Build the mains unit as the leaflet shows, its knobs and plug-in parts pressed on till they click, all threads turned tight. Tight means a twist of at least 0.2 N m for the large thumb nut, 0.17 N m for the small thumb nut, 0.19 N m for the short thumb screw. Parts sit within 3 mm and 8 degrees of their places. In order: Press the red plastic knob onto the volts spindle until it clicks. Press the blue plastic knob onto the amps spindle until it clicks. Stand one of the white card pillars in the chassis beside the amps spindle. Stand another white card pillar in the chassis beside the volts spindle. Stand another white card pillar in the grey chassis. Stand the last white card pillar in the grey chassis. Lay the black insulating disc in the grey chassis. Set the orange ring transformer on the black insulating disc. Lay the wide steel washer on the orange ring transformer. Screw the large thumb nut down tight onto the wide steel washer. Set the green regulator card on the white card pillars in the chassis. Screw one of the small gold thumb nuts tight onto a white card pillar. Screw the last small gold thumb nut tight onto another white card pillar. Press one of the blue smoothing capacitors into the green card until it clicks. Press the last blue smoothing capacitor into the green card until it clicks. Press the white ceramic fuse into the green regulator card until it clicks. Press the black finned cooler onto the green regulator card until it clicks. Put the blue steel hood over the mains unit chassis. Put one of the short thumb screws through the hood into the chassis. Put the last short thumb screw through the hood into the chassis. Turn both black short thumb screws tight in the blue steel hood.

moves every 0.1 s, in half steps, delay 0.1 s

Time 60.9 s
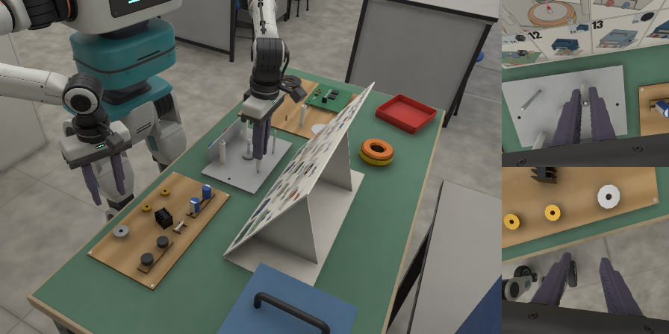C541 R428668411500600500421500439045e355582406 L514659442500600500453501412013e506583517

L500514500
hold
L500502500
hold
L500502500500500500515
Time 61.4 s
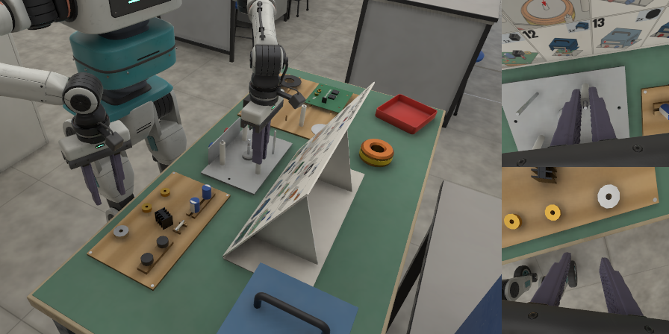C541 R428668411500600500421500439045e355582406 L514662442501600500453501412013e506584516

hold
hold
hold
L500494500
L500466500
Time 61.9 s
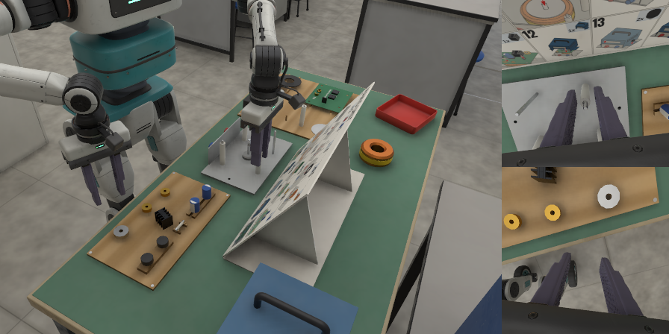C541 R428668411500600500421500439045e355582406 L514662442501600500453501412028e506584516

L503438503
L516420524
L531420552
L546448577e561460582
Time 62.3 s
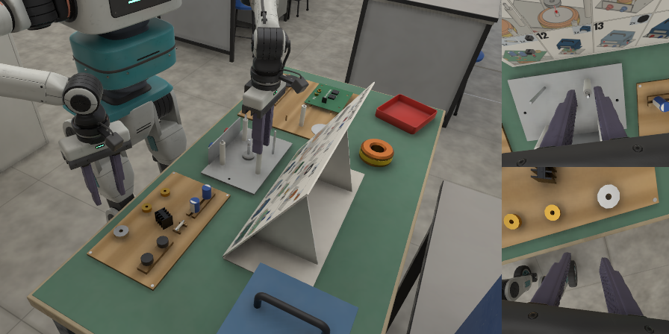C541 R428668411500600500421500439045e355582406 L515651444501600500452501412028e509578519

L555480597e566474597
L560498605e560486601
L563500604e549494601
L563502604e540500601
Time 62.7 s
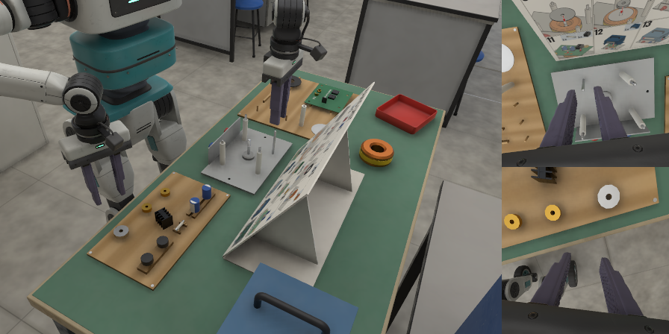C541 R428668411500600500421500439045e355582406 L527644464501600500453500412028e523572539

L562500606e532500600
L560502605501500503500e523498596
L556506599
L546522577
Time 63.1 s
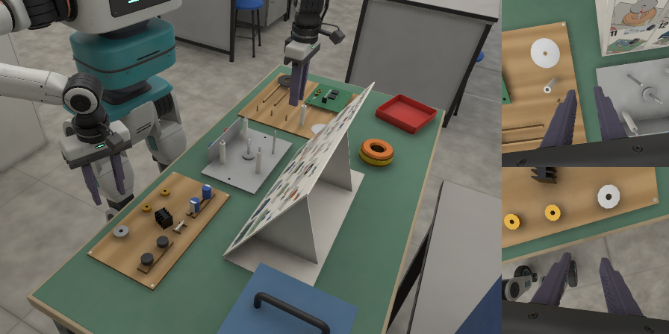C541 R428668411500600500421500439045e355582406 L540644487500600499453500412028e530572562

L532540554
L516548528
L507544509
L501526503
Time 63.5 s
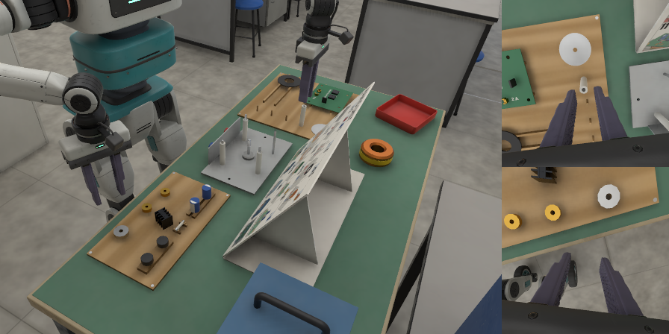C541 R428668411500600500421500439045e355582406 L548651499500600500453499412028e532576573

L500508500
hold
hold
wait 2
L498498499
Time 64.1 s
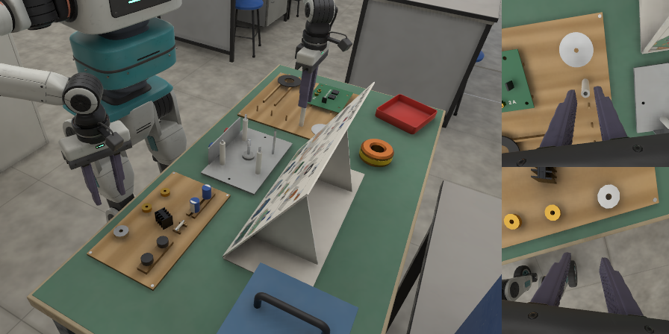C541 R428668411500600500421500439045e355582406 L548654500500600500453500412028e532577573

hold
hold
hold
L500518500
L500534500
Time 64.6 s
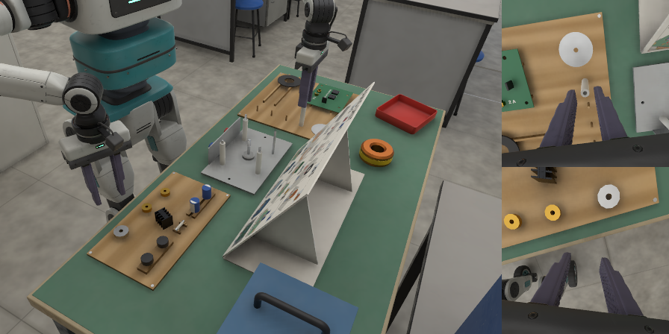C541 R428668411500600500421500439045e355582406 L548654499500600500453500412028e532577573

L502540501
L503534499
L500520500
hold
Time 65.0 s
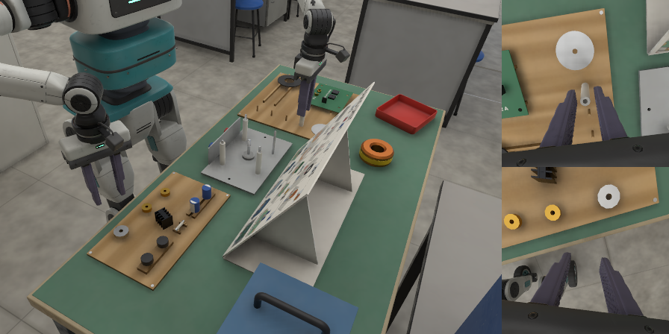C541 R428668411500600500421500439045e355582406 L548662500500600500453500412028e532581572

hold
L500500500500500500472
hold
hold
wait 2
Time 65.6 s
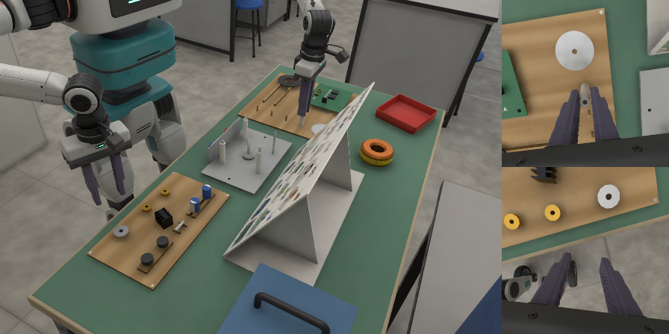C541 R428668411500600500421500439045e355582406 L548662499500600500453500412013e532581572

hold
L500496500
L500472500e498480504
L497444497
L484436476
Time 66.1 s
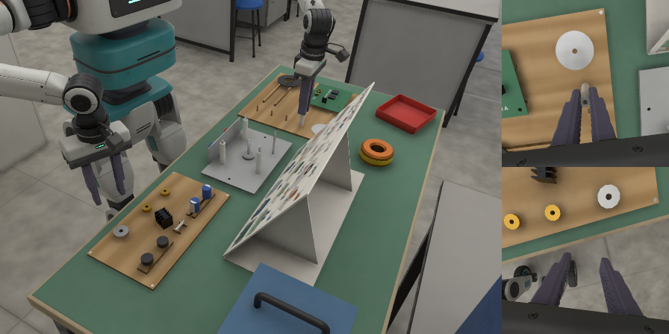C541 R428668411500600500421500439045e355582406 L548660499500600500452500412013e532579572

L469440450
L455448427
L445454412e484472420
L443458407
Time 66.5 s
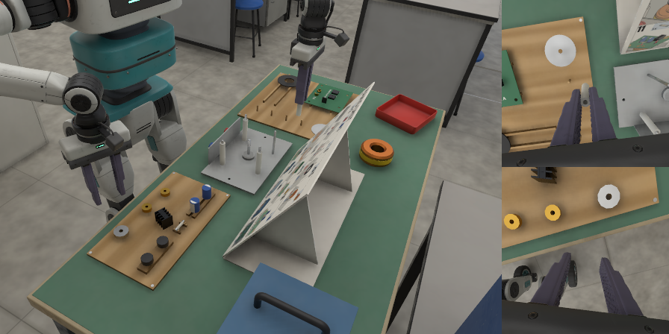C541 R428668411500600500421500439045e355582406 L542647490500600500453500412013e531574564

L443460407
L444464412
L451472421
L468498448499500497500
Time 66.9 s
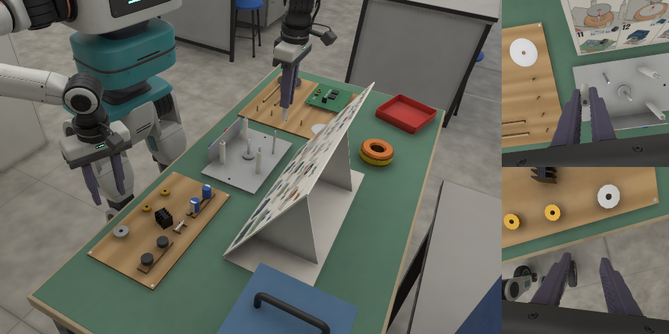C541 R428668411500600500421500439045e355582406 L529638470500600501453500412013e525570545

L484524476
L497522492
hold
hold
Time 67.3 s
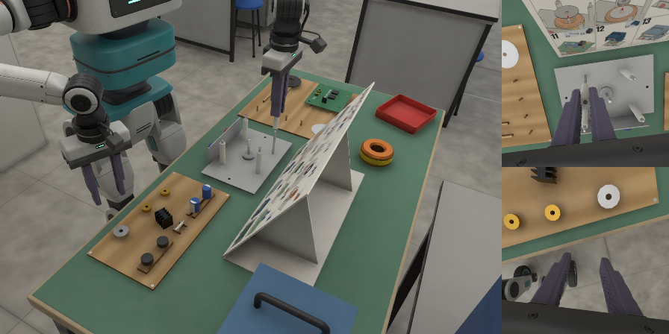C541 R428668411500600500421500439045e355582406 L524640463501600500453501412013e522571537

hold
L500506500
L500510500
L500512500
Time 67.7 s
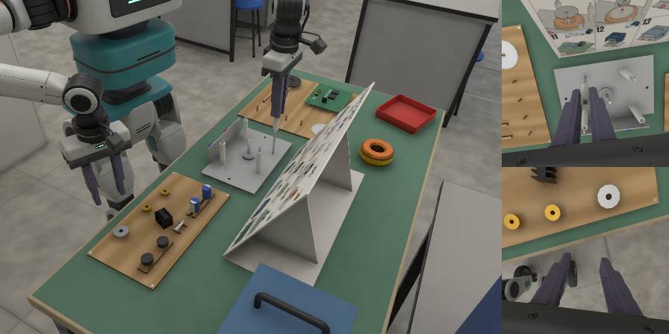C541 R428668411500600500421500439045e355582406 L524641462501600500453501412013e522571538

L502510501e500498500
L501512503
L500512500
L500510500
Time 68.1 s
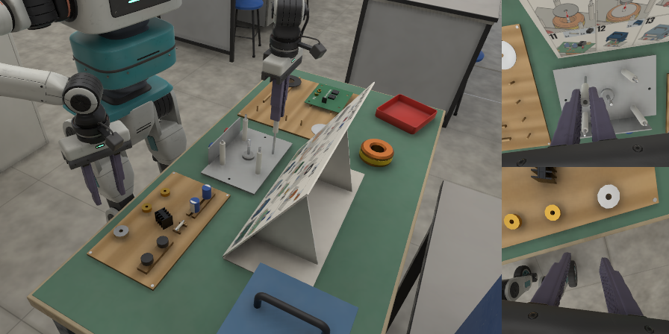C541 R428668411500600500421500439045e355582406 L524643463501600500453501412013e522572538

hold
hold
L500500500
L500504500
L500528500
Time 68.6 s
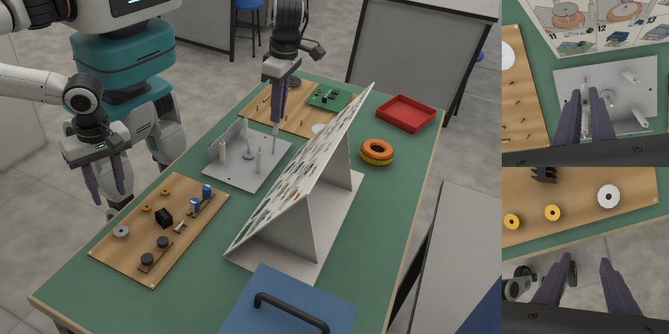C541 R428668411500600500421500439045e355582406 L524644463501600500453500412013e522572538

L500554500
L500568500
L500566500
L500550500
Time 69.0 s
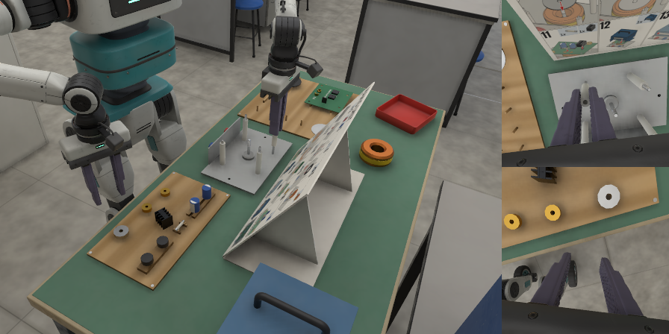C541 R428668411500600500421500439045e355582406 L524658463501600500453501412013e523580537

L500530500e500510500
L500514500e499500497
Re500498500 L500504500
hold
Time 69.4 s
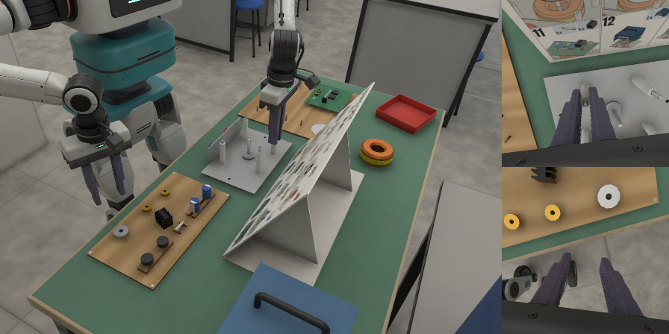C541 R428668411500600500421500439045e355582406 L524662463501600500453501412013e522581537

hold
L500502500500500500540
L500502500500500500540
L500502500500500500540
L500502500500500500540
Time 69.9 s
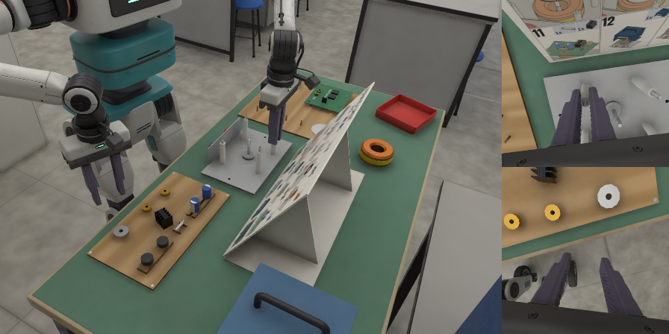C541 R428668411500600500421500439045e355582406 L524662463501600500453501412013e522581536

L500502500500500500540
L500500500500500500540
L500498500500500500540
L500498500500500500540
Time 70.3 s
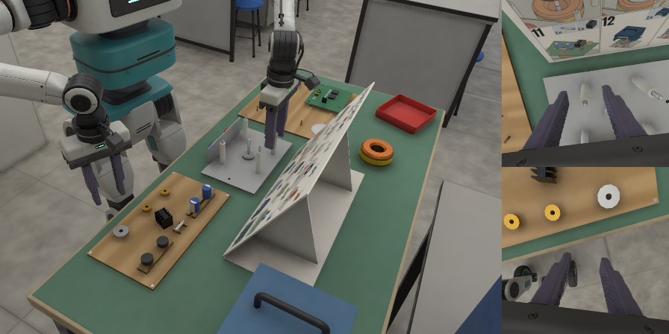C541 R428668411500600500421500439045e355582406 L524662463501600500453501412061e522581536

L500500500500500500532
L500500500
hold
hold
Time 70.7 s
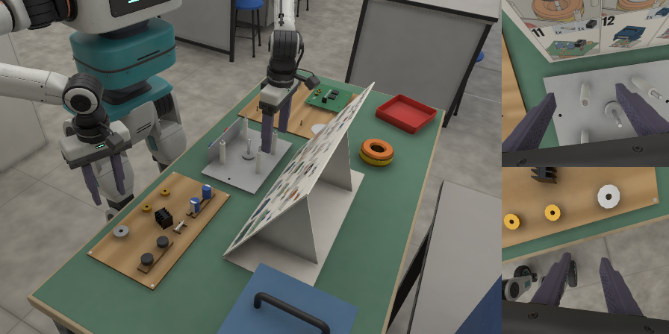C541 R428668411500600500421500439045e355582406 L524662463501600500453501412093e522581536

hold
hold
L500494500
L500468500
L499440508
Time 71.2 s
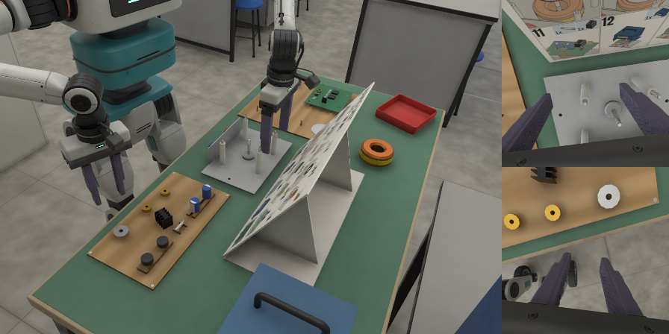C541 R428668411500600500421500439045e355582406 L524661463501600500453501412104e522580536

L496444546
L492468588
L489492615
L486506622e529486614
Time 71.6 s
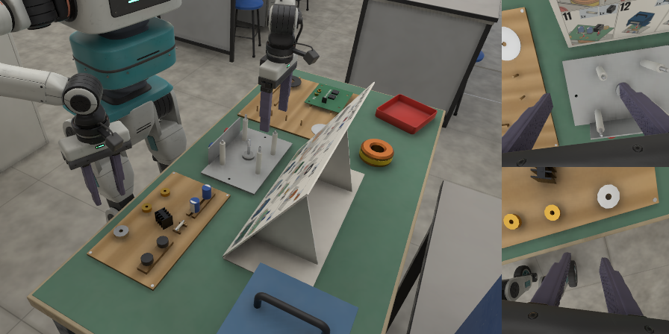C541 R428668411500600500421500439045e355582406 L523651479501600500453500412104e529574553

L485512624501500503500
L487514625
L495516626
L506516626
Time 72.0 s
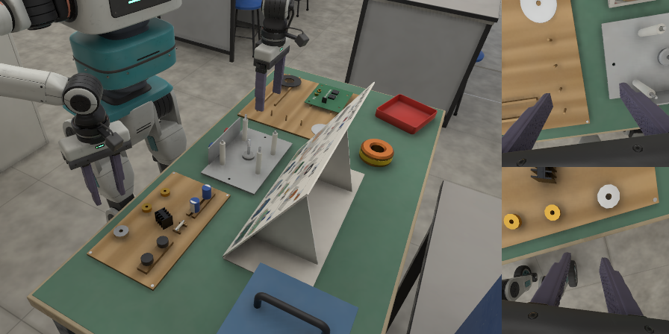C541 R428668411500600500421500439045e355582406 L521653502501600499453500412104e532573573

L518516624
L530514621e469512621
L542514617
L551514612
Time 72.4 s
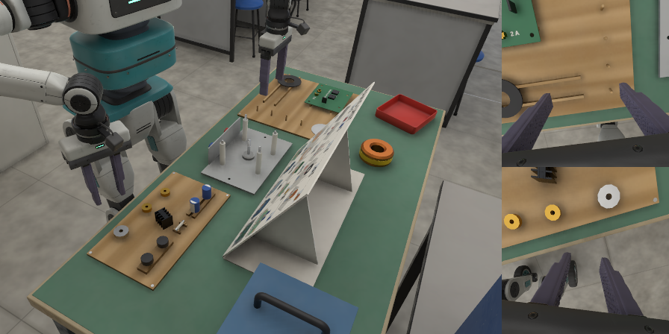C541 R428668411500600500421500439045e355582406 L526656529500600499453499412104e528577600

L554514611
L554514609
L552516604
L546520593
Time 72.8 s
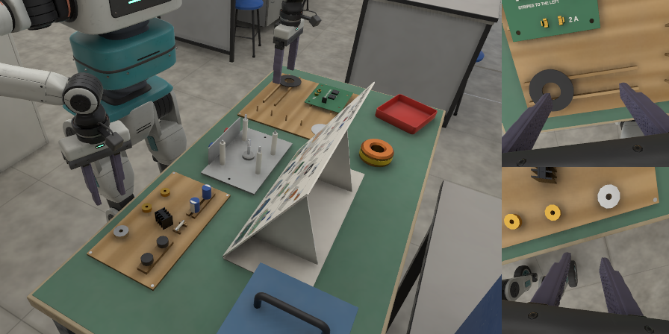C541 R428668411500600500421500439045e355582406 L538659553500600499453499412104e516582622

L531530561
L514536528
L506524507
L502508501
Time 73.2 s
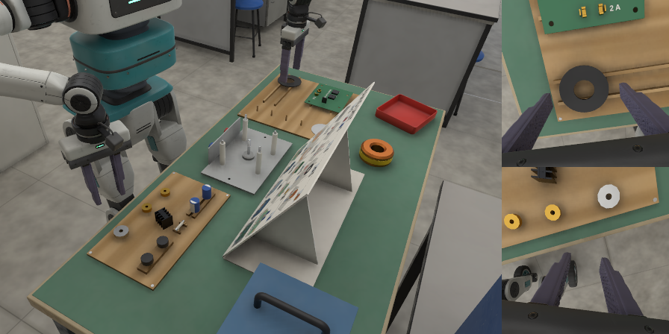C541 R428668411500600500421500439045e355582406 L544666564500600500453500412104e510585630

hold
L498500499
L498504499
L500520500
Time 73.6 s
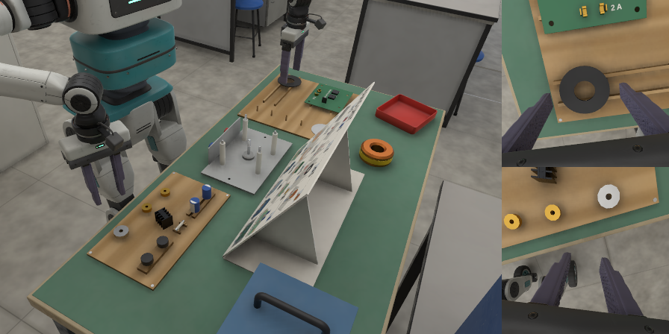C541 R428668411500600500421500439045e355582406 L544666564500600500453500412104e510585630

L501536503
L503528503
hold
hold
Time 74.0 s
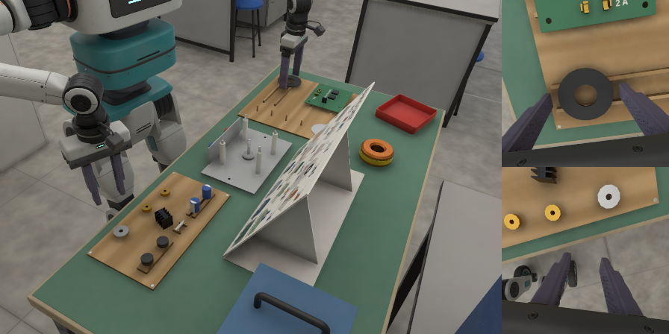C541 R428668411500600500421500439045e355582406 L544672564500600500453500412104e510586629

hold
L500500500500500500473
hold
hold
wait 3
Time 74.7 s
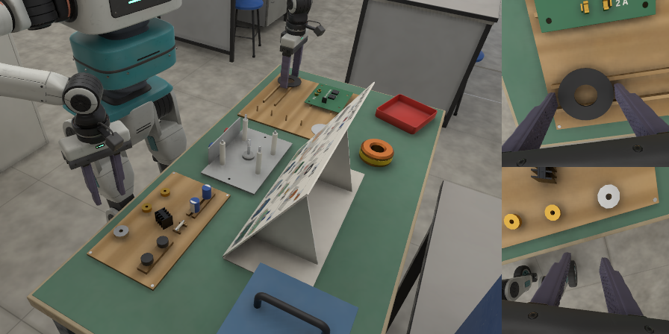C541 R428668411500600500421500439045e355582406 L544672564500600500453500412083e510586629

hold
hold
L500480500500500500492
L501446498
L498414495
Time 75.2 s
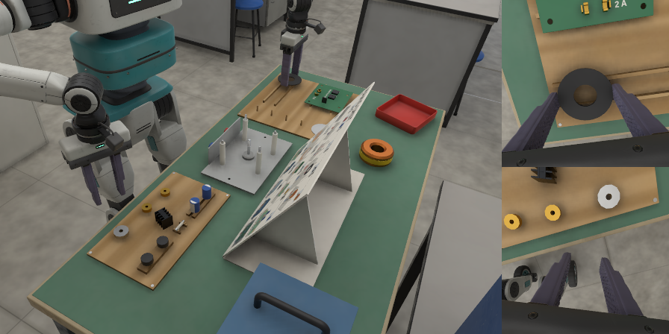C541 R428668411500600500421500439045e355582406 L544666564500600500453500412083e510585630

L495390487
L487392464
L477414430e541468454
L468446400e556460432
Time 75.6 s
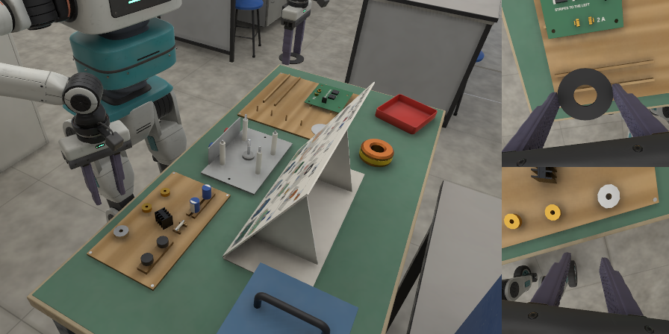C541 R428668412500600500421500439045e355582406 L542646559501600500453500412083e510583629

L461476384e559456414
L457496378
L460500377
L460500377
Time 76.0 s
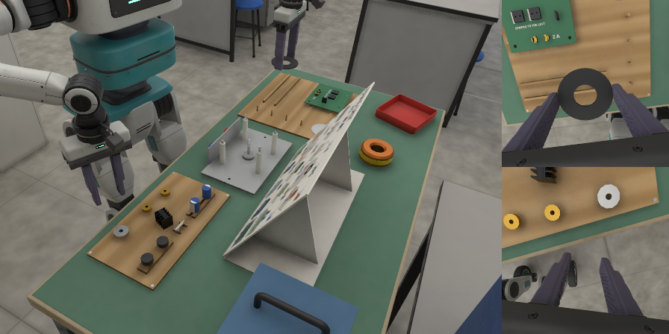C541 R428668411500600500421500439045e355582406 L532641530500600501453501412083e526573604

L458500377
L458500377e522478379
L458500377e511480379
L460500377e501488377
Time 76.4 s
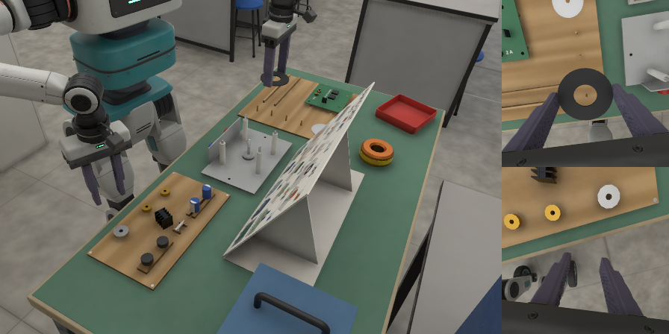C541 R428668411500600500421500439045e355582406 L524641507500600501453501412083e530569584

L460502377e491494375
L460502377e482500378
L460502377e470500379
L462518383
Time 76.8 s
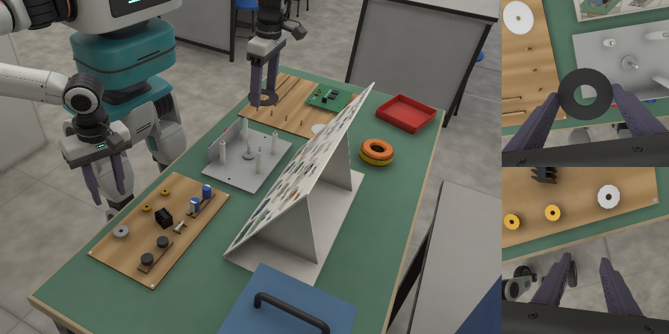C541 R428668411500600500421500439045e355582406 L515641480500600501453501412083e528568556

L466546393
L477580421
L490608457
L499606482e493554480
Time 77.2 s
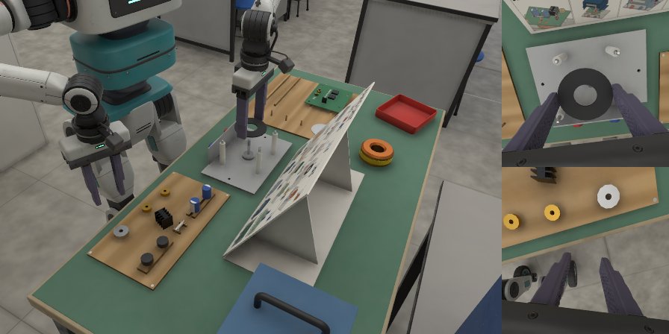C541 R428668411500600500421500439045e355582406 L507654460500600501453501412083e520574534

L503582497e498538490
L502548501
L502520501
L502506501
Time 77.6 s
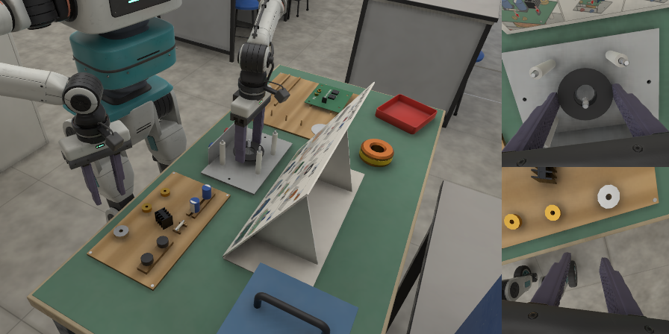C541 R428668411500600500421500439045e355582406 L507669459500600500453500412083e519583531

hold
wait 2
L500504500
L501508498
L499510497
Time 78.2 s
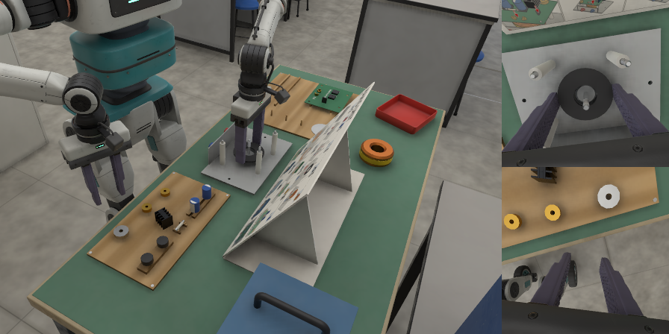C541 R428668411500600500421500439045e355582406 L507670459500600500453500412083e519584531

L500510500
L500512500
L500514500
L499510502
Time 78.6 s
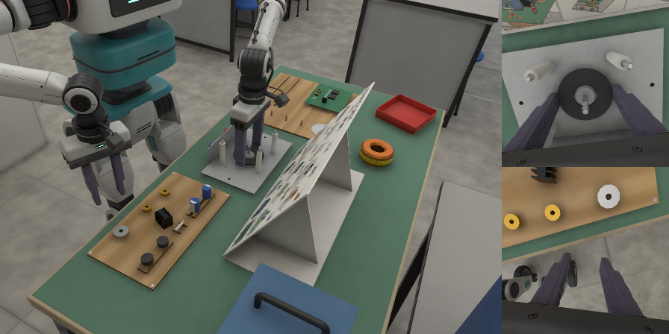C541 R428668411500600500421500439045e355582406 L507672459500600500453500412083e519586530

hold
hold
L500504500500500500510
hold
hold
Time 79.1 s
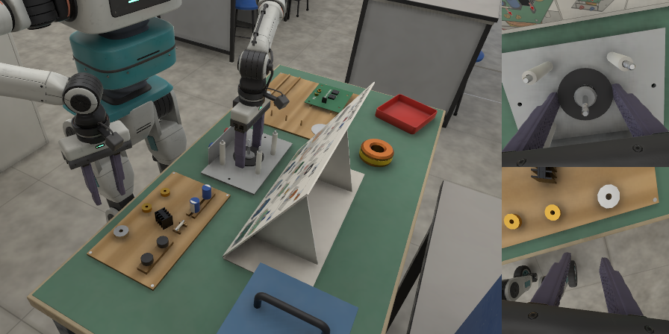C541 R428668411500600500421500439045e355582406 L507673459500600500453500412083e519586530

hold
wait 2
L501488503
L501456503
L507422503500502500500
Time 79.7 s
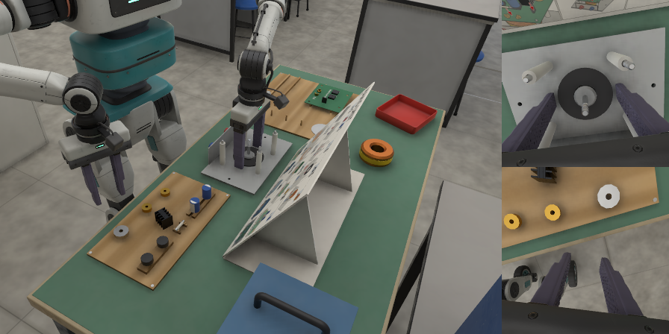C541 R428668411500600500421500439045e355582406 L507672459500600500453500412093e519585531

L518398508499504497500e508440518
L542404519498510495500
L573428533496516494500
L596458544495522491500
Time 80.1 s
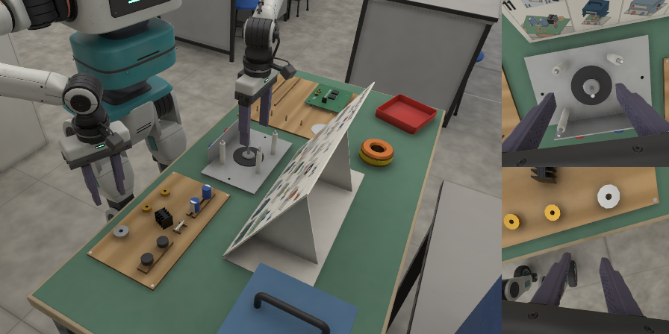C541 R428668411500600500421500439045e355582406 L514651462503600498448500415093e523573539

L609484550493524491500
L611496550493526491500e527498576
L609500550491526490500e522498572
L609500550491524490500
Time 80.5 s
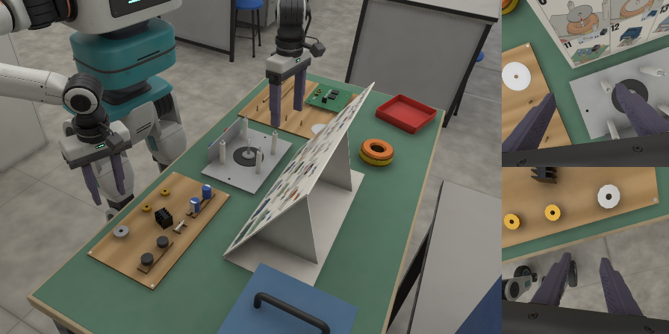C541 R428668411500600500421500439045e355582406 L535647471508599493435500424093e528573551

L609500550491524490500
L611500550491524490500
L609500550490526492500
L607502549490526492500e504514547
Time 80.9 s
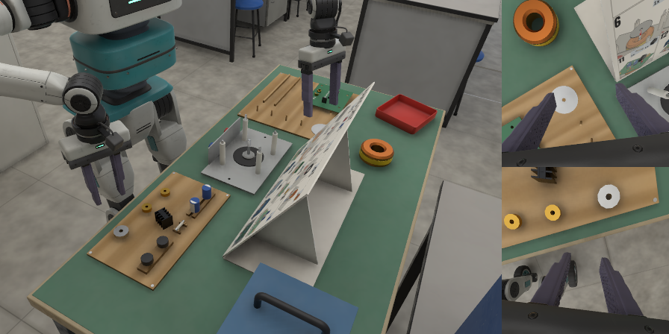C541 R428668411500600500421500439045e355582406 L559647482513598484422500438093e531575565

L608506547489526491500
L593526541489524491500
L566558529490522494500
L539570516493516495500
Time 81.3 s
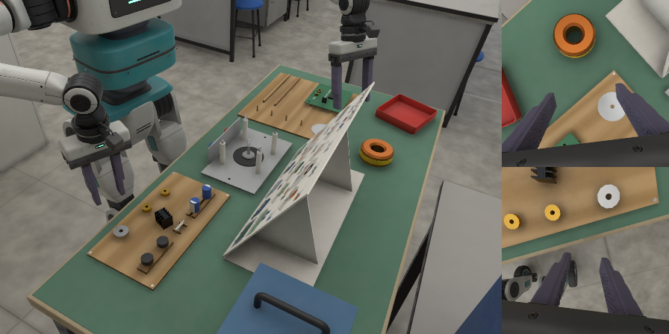C541 R428668411500600500421500439045e355582406 L582650492513595473411500454093e532580574

L518560508497508497500
L504536500
L501514498
L500504500498500499500
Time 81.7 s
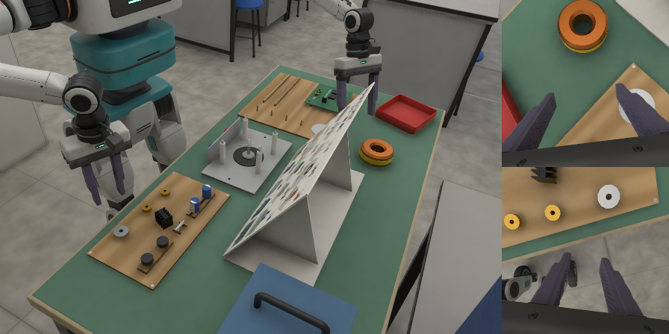C541 R428668411500600500421500439045e355582406 L587662494513594469408500461093e532588574

L500500500
L500500500500500500500
B504500497
B517500488
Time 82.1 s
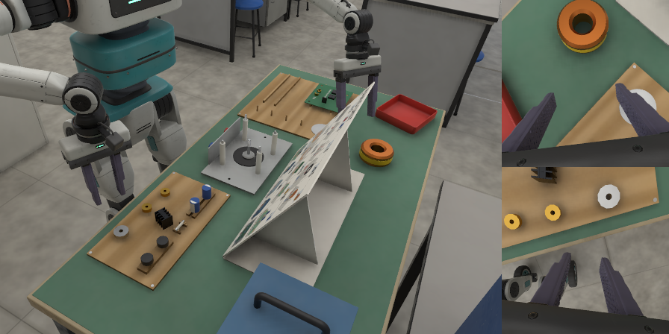C541 R428668411500600500421500439045e355582406 L587662494513594468408500461093e532588574

B532499477
L502504494 B541499470
R502502496 B540499471
B530499479
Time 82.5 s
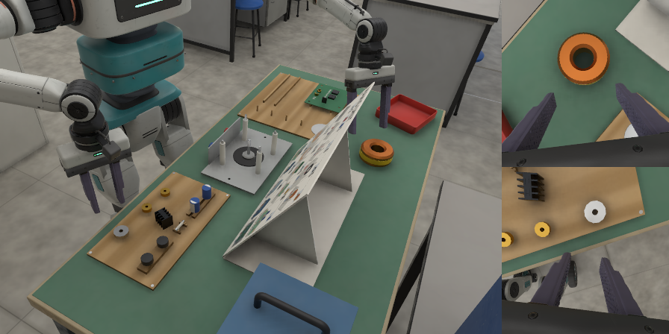C541 R429668403500600500417500444045e356582402 L593663476511594468406500467093e544588560

B513500490
hold
R498498504 L498496506
hold
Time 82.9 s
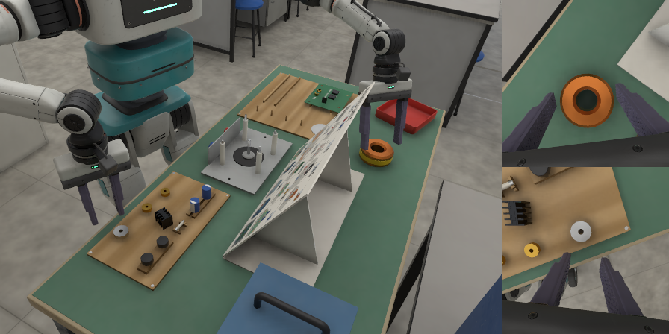C541 R430668397500600500415500447045e357582400 L597662463510594467404500471093e551588549

hold
hold
hold
L500500500500500500517
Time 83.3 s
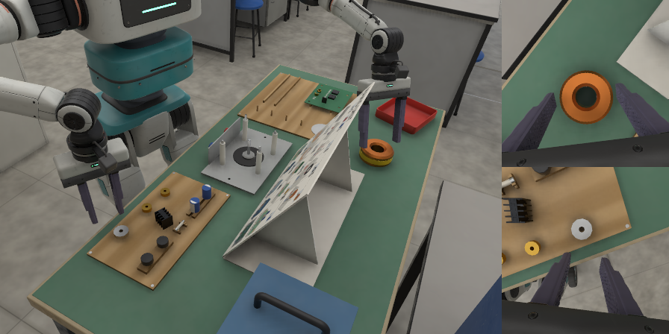C541 R430668398500600500415500447045e357582400 L597662464510594467404500471093e550588549

hold
hold
hold
hold
